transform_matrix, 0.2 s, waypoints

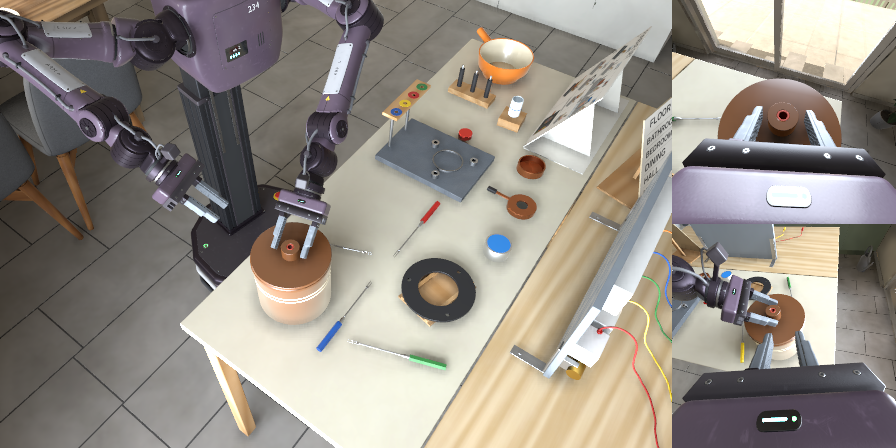R 482 -359 1107, 73 35 -59, 44 -90 0, 32. L 597 -267 996, 34 -75 -57, -91 -41 0, 60. Base. Camera 1187 -685 1987, -45 43 -78, 69 72 0
right matrix: 0.534 0.435 0.725 0.482 0.254 -0.900 0.353 -0.359 0.807 -0.004 -0.591 1.107; gripper: 0.032
left matrix: 0.236 -0.911 0.338 0.597 -0.519 -0.412 -0.749 -0.267 0.821 0.001 -0.570 0.996; gripper: 0.060
base: 0.000 0.000 0.000

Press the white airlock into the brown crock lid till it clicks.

right matrix: 0.533 0.435 0.725 0.481 0.254 -0.900 0.353 -0.359 0.807 -0.004 -0.591 1.107
left matrix: 0.250 -0.900 0.357 0.592 -0.513 -0.436 -0.739 -0.243 0.821 0.001 -0.571 1.019
